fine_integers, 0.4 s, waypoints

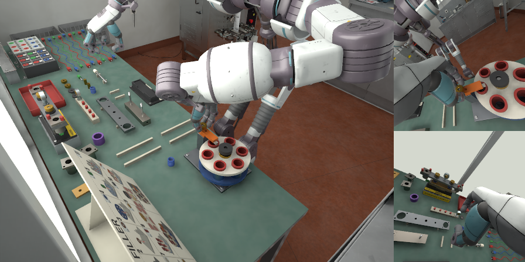R 682 -220 245, 0 0 -100, 97 -26 0, 26, tips 24 26 134, 25 90 136, 9 54 93. L 564 241 131, -4 -3 -100, 98 20 -5, 18, tips 22 -38 153, 34 -76 154, 9 -77 154. Base. Camera 1019 753 710, -48 -57 -67, -78 62 3
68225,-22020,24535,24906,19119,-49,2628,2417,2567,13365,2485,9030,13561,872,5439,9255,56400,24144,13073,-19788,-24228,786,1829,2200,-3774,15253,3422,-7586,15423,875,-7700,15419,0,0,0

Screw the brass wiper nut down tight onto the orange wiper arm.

68232,-21994,24529,24911,19128,-36,2592,2421,2612,13355,2441,9112,13503,874,5465,9233,56395,23866,13147,-27486,-14266,398,347,2085,-4789,15016,3284,-7038,15297,891,-7332,15271,-21,-38,-1
